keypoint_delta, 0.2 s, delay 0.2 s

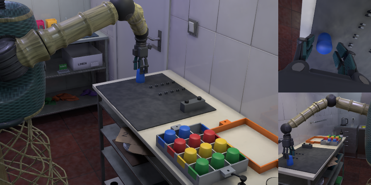R 17 753 1878, 0 100 0, 46 0 -89, 66. Base. Camera 841, 0 44 90, 100 -1 0

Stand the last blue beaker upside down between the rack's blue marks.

R500511500500500500500500500 B500500500
